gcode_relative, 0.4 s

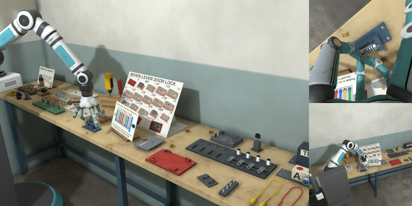R 263 -525 58, 0 0 -100, 99 -17 0, 11, tips 0 -13 132, 105 -34 135, 8 11 132, -8 11 132, -105 -34 135. Base. Camera -876 -1740 750, 77 53 -35, 55 -83 -5

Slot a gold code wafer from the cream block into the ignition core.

G91 G1 X0.4 Y1.5 Z-0.2
